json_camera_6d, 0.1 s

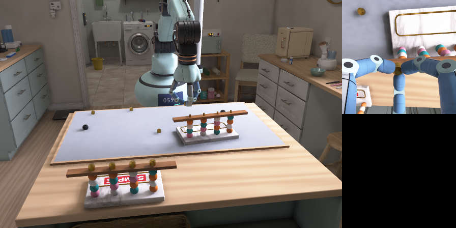R 56 -33 1052, 1 92 38, 94 13 -31, 10, tips 0 -15 132, 10 6 132, -10 7 132. Base. Camera 516, -1 -92 -38
{"arm": {"position": [0.056, -0.033, 1.052], "rotation": [0.339, -0.363, 0.868, 0.941, 0.125, -0.315], "gripper": 0.010, "thumb": [0.000, -0.015, 0.132], "index": [0.010, 0.006, 0.132], "middle": [-0.010, 0.007, 0.132]}, "base": [0.000, 0.000, 0.000]}

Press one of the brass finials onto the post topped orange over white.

{"arm": {"position": [0.070, -0.024, 1.033], "rotation": [0.287, -0.367, 0.885, 0.958, 0.098, -0.270], "gripper": 0.000, "thumb": [0.000, -0.002, 0.123], "index": [-0.007, -0.004, 0.116], "middle": [0.006, -0.004, 0.117]}, "base": [0.000, 0.000, 0.000]}
